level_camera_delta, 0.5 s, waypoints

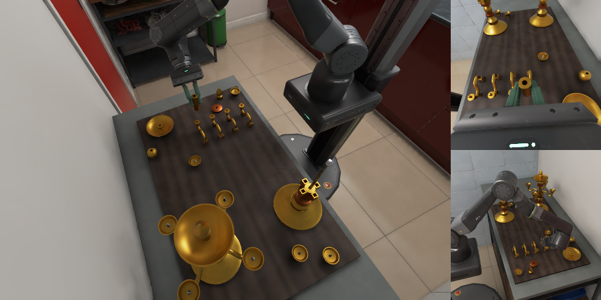R -132 577 578, 29 67 -69, -92 0 -38, 21. Base. Camera 1581, -4 84 54, 100 4 0

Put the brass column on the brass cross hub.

R629410377500500500479 B500500500
